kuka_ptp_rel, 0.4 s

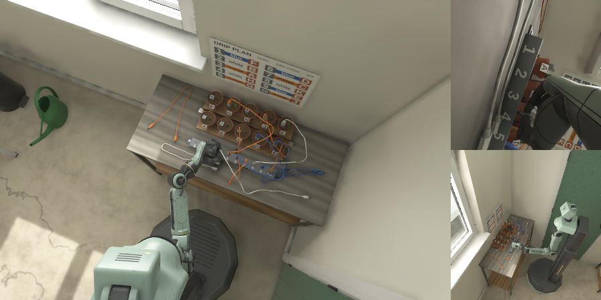R joints -26 -11 117 -61 -55 -16, 563 12 54, 49 -81 -33, 87 50 6, 0, tips 23 43 128, 25 67 131, 8 54 76, -14 51 68. Torso joints 534. Base. Camera 231 -148 1519, 22 10 -97, 38 -92 0

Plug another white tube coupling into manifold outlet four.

PTP_REL {A1 0.07, A2 -0.43, A3 -1.54, A4 -1.17, A5 0.98, A6 2.06}
SET_thumb({thumb_x -0.9, thumb_y 0.8, thumb_z 0.1})
